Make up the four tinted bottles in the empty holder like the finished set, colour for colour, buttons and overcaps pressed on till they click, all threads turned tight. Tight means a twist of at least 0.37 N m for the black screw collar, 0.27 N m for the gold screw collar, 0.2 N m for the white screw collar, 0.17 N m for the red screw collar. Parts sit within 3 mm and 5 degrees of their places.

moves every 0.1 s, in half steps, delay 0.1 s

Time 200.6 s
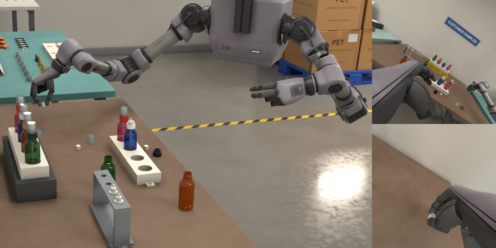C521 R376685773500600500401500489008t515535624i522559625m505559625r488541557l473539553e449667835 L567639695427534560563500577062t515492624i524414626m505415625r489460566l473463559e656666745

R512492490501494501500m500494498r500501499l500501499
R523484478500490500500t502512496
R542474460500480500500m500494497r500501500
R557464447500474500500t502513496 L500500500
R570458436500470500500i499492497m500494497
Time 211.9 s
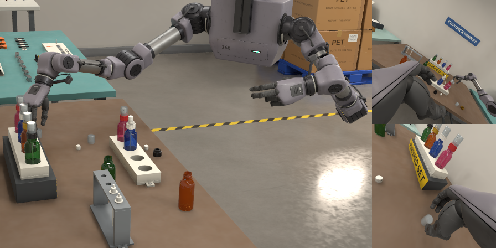C521 R382690726500600500461500408038t515521624i523573625m505573625r489540566l473537559e453651799 L567639695427534560563500577062t515492624i524414626m505415625r489460566l473463559e656666745

R500516500
R500524500501502501500
R500526500t500502500i500499500m500499500
R500518500t500505500i500496500m500496500
R500508500
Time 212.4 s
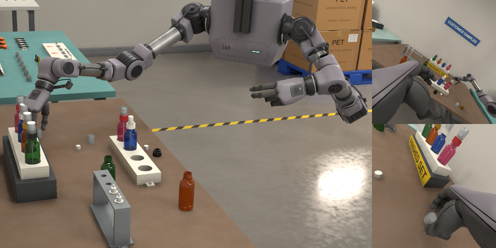C521 R382695726500600500460500408036t515521624i523573625m505573625r489540566l473537559e453652798 L567639695427534560563500577062t515492624i524414626m505415625r489460566l473463559e656666745

R500502500t500504500i500496500m500496500
Rt500503500i500496500m500496500
Rt500503500i500496500m500496500
Rt500503500i500496500m500496500
Rt500503500i500496500m500496500
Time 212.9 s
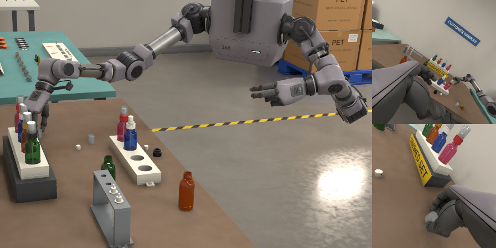C521 R382695726500600500460500408024t515527624i522566625m505566625r489540566l473537559e454653798 L567639695427534560563500577062t515492624i524414626m505415625r489460566l473463559e656666745

Rt500504500i500496500m500496500
Rt500499500i500496500m500498500
R500498500t500501500i500499500
R500492500t501507498i500498499m500498499r500500499
R500480500t501514497i500497499m500495498r500500497l500500498
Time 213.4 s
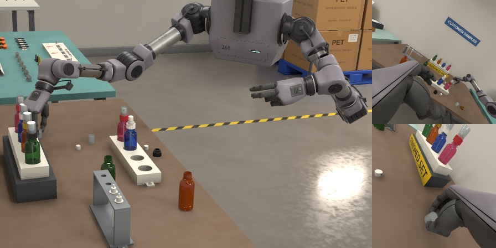C521 R382695726500600500460500408020t515527625i522563625m505563625r489540566l473537559e454653798 L567639695427534560563500577062t515492624i524414626m505415625r489460566l473463559e656666745

R500458500t501515495i500494498m500494497
R500444500t501513496r500500497l500500497
R500450500t501513496i499492498m500492497r500500497
R500468500l500500498
R500486500r500500497l500500498
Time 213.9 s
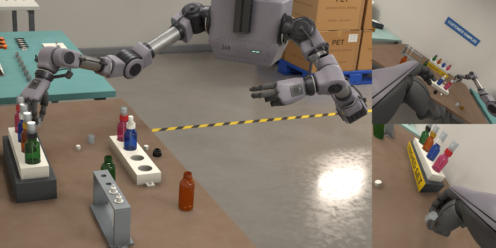C521 R382684726499600500460500408017t515531624i522563625m505563625r489540561l473537556e452651798 L566639695427534560563500577062t515492624i524414626m505415625r489460566l473463559e656666745

hold
Rr500501497l500501498
hold
R501498499
R514494494500498500500r500501499l500501498
R532488486500496500500
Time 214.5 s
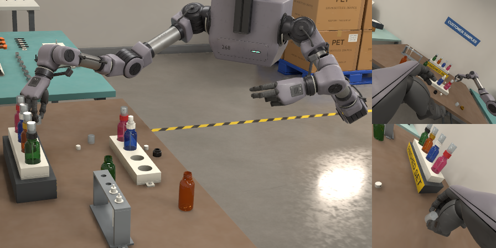C521 R382682726500600500460500408017t515530624i522562625m505563625r488541557l473538553e452650798 L567639695427534560563500577062t515492624i524414626m505415625r489460566l473463559e656666745

R557482477499492499500
R577472467499490499500t502513497r500501499l500501499
R588468464500490500500
R595464460500488500500
R593466461500488497500
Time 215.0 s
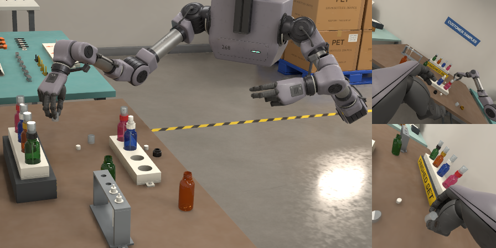C521 R401675719499600499468499405017t515530624i522562625m505562625r488543556l472540551e458657797 L567639695427534560563500577062t515492624i524414626m505415625r489460566l473463559e656666745

R592464460500488497500
R592464460499488499500
R596464458499488499500
R595466460500488500500
R595464460500488500500
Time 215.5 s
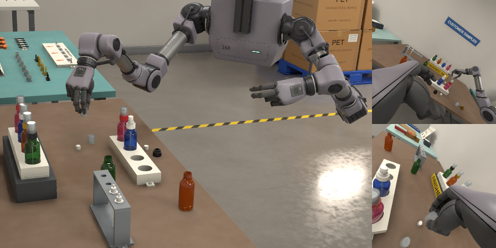C521 R427666708500600498478498402017t515530624i522562625m505562625r488543556l472540551e471660787 L567639695427534560563500577062t515492624i524414626m505415625r489460566l473463559e656666745

R595462460499488499500
R595464460500488497500
R593466461500488497500
R586466463500490500500
R575470469500490500500
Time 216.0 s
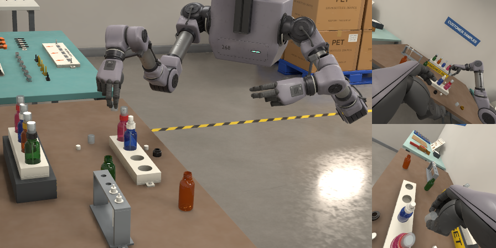C521 R453656697501600498489498401017t515530624i522562625m505562625r488543556l472540551e487657776 L567639695427534560563500577062t515492624i524414626m505415625r489460566l473463559e656666745

R561476475499492499500
R539486484
R518494492500498500500
R506498497
Rm500494498
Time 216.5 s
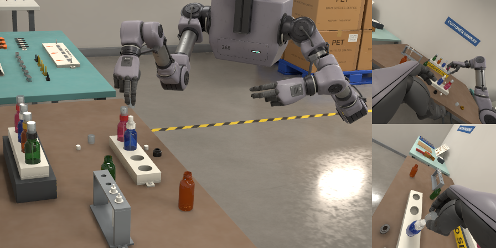C521 R465651692501600497494497400017t515530624i522562625m505562625r488543556l472540551e497654770 L567639695427534560563500577062t515492624i524414626m505415625r489460566l473463559e656666745

hold
hold
hold
R499512501494500500500
R499526504486500501500
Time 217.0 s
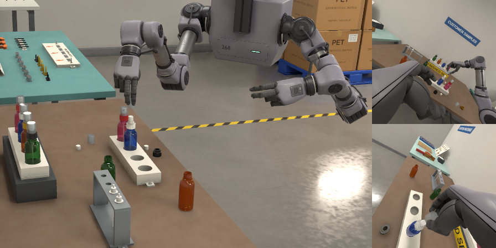C521 R465651692501600497494497400017t515530624i522562625m505562625r488543556l472540551e497654770 L567639695427534560563500577062t515492624i524414626m505415625r489460566l473463559e656666745

R499540507479500502500
R500544508479500502500
R500540508485500502500
R500528506492500500500
R500516503
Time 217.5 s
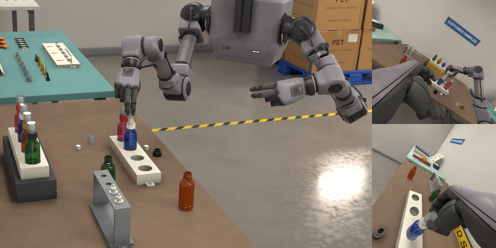C521 R465662694500598481494481402017t515530624i522562625m505562625r488543556l472540551e500668779 L567639695427534560563500577062t515492624i524414626m505415625r489460566l473463559e656666745

R500508500
R500506500
R500504500
R500502497
R500502492
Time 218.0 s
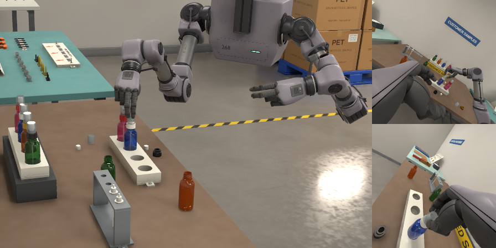C521 R465664693500598480494480402017t515530624i522562625m505562625r488543556l472540551e500668780 L567639695427534560563500577062t515492624i524414626m505415625r489460566l473463559e656666745

R500502492507500501500
R500504492516500501500
R498504493523500499500
R500504494524500498500
R500504497515500498500
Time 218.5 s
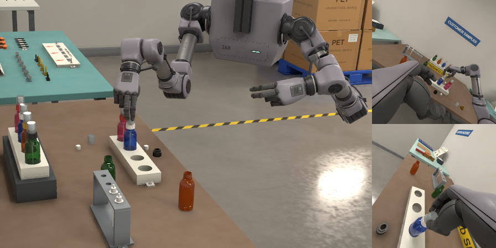C521 R464665692500600493494493400017t515530624i522562625m505562625r488543556l472540551e500663776 L567639695427534560563500577062t515492624i524414626m505415625r489460566l473463559e656666745

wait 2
R501502501t501510497i500495498m500495498
Rt500503499i500498499m500498499
Rt500499500i500501500m500501500
hold
Ri500501500m500501500
Rt500499500i500501500m500501500
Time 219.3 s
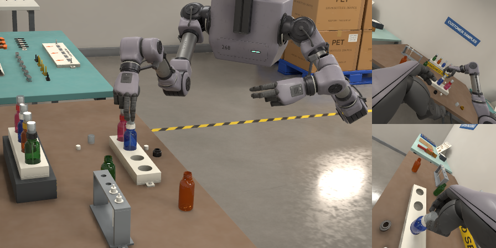C521 R465665692501600497494497400020t515529624i522564625m505564625r488543556l472540551e499660774 L567639695427534560563500577062t515492624i524414626m505415625r489460566l473463559e656666745

Rt500497500i500503500m500503500
Rt500493500i501508500m500508500r500499503l500499502
Rt500495500i501506500m500506500r500499505l501498505
Rr500499505l501498506
Rr500499506l500499505
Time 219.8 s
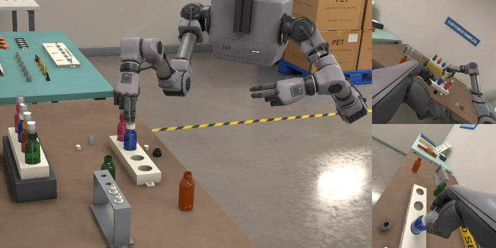C521 R465665692501600497494497400032t515523624i523570625m505571625r488542558l473539553e499661774 L567639695427534560563500577062t515492624i524414626m505415625r489460566l473463559e656666745

R500498500r500499505l500500504
R500492500r500499504
R499474501
R496460507501500501500
R492470523504500501500
